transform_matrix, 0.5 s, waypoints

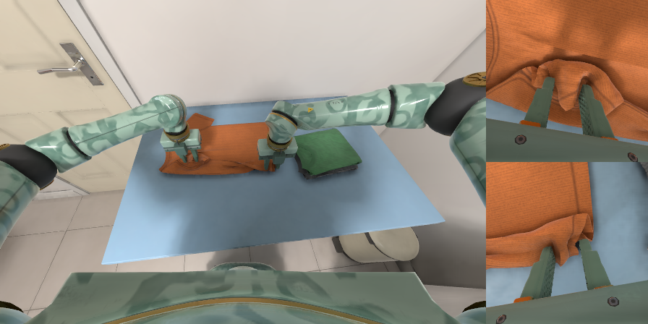R 468 -102 27, 1 0 -100, 9 -100 1, 30. L 497 189 29, -1 0 -100, 10 -100 0, 30. Base. Head 0 56. Camera 159 0 507, 56 0 -83, 0 -100 0
right matrix: 0.996 0.091 0.007 0.468 0.091 -0.996 -0.005 -0.102 0.007 0.005 -1.000 0.027; gripper: 0.030
left matrix: 0.995 0.099 -0.006 0.497 0.099 -0.995 -0.003 0.189 -0.006 0.003 -1.000 0.029; gripper: 0.030
base: 0.000 0.000 0.000
head: 0.000 0.977

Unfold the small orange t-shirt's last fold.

right matrix: 0.996 0.089 -0.002 0.468 0.089 -0.996 -0.006 -0.102 -0.002 0.006 -1.000 0.027; gripper: 0.027
left matrix: 0.995 0.099 -0.006 0.497 0.099 -0.995 0.003 0.189 -0.005 -0.004 -1.000 0.029; gripper: 0.026
base: 0.000 0.000 0.001
head: 0.002 0.978
